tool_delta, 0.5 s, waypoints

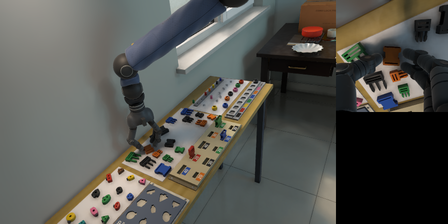R -194 655 821, 1 100 0, 88 0 47, 36, tips 0 -30 176, 15 29 178, -15 29 178. Base. Camera 691, -8 53 85, 99 16 0

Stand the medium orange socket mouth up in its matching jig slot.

R500501516500500500499t500500500i500499500m500500500 B500500500
